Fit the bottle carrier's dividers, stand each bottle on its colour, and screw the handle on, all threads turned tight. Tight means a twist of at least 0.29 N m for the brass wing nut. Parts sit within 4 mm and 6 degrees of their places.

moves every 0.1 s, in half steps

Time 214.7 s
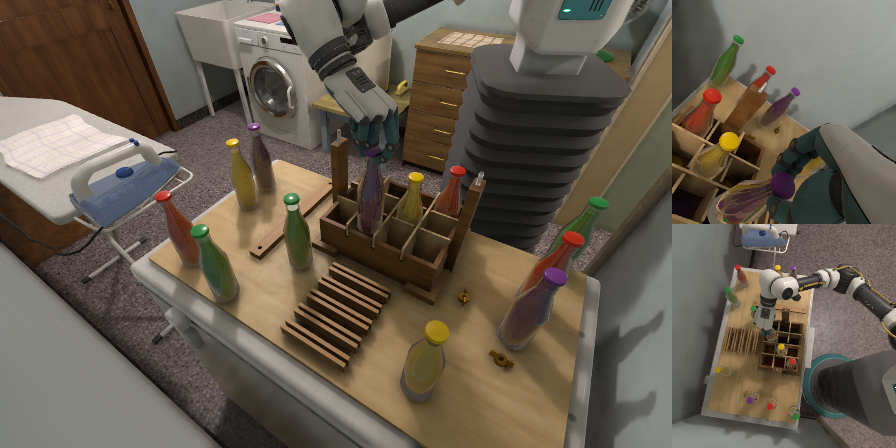C544 R513577372503600494576494436017t515531624i524563625m507563625r490543556l478542551e506552463

R503566501
R503562501
R503550501
R503530501
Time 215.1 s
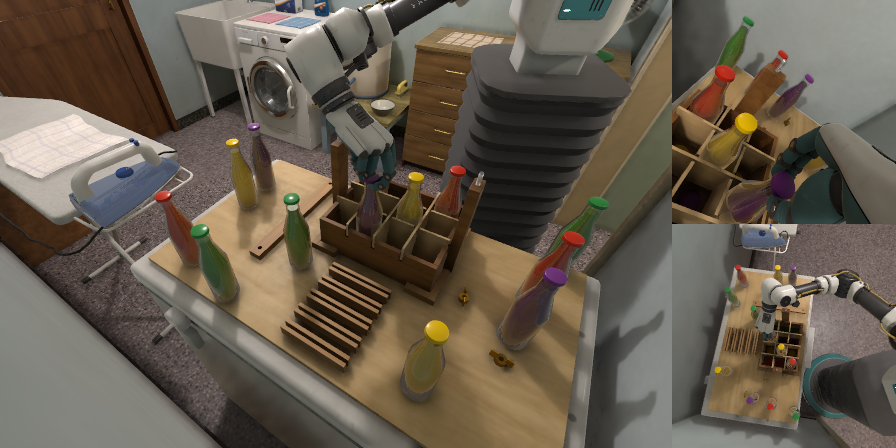C544 R513591373503600495576494436017t515531624i524563625m507563625r490543556l478542551e509558464

R503512501498500501500
R503504501t501512497i499493498m499493497
Rt500504499i500498499m500498499
Rt500499500i500501500m500501500
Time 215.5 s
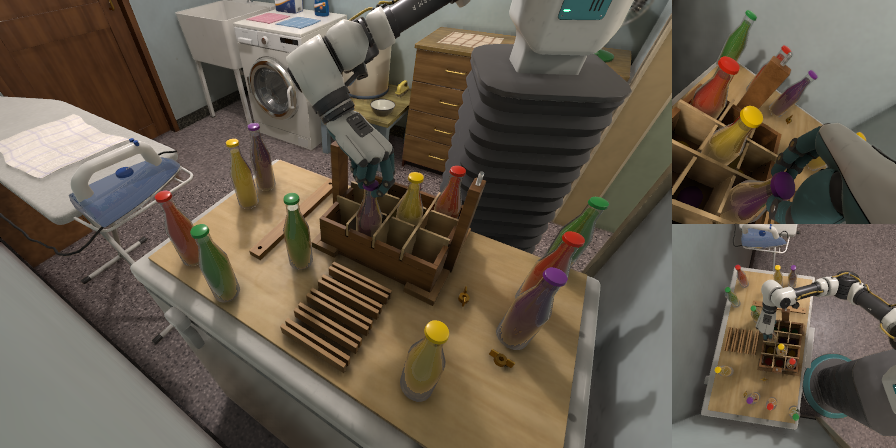C544 R513593372503600494576494436018t515530624i524563625m507563625r490543556l478542551e510560465

Rt500497500i500503500m500503500
Rt500495500i500505500m500505500
Rt500491500i499509500m500509500r500500503l500499503
Rt500493500i499509500m500509500r500499504
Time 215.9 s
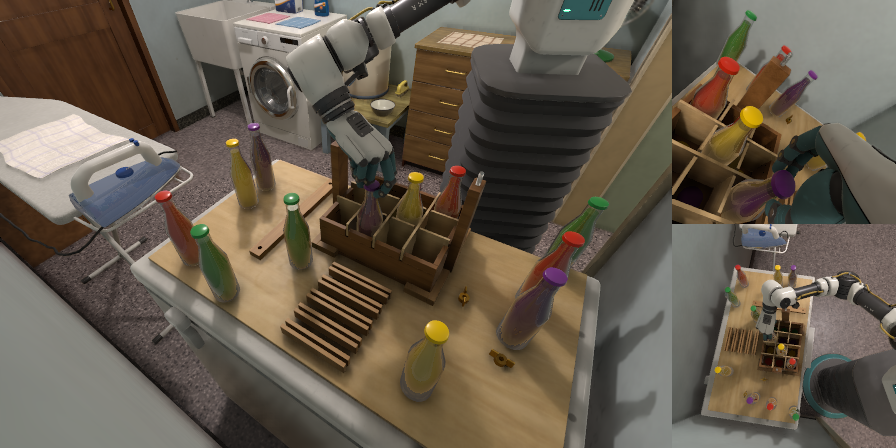C544 R513593373503600494576494436029t515525624i524569625m507569625r490543556l478541551e510559465

Rt500496500r500498507l501498506
Ri500501500m500501500r500499504l500499503
Rr500501504
Rr500500502l500500502
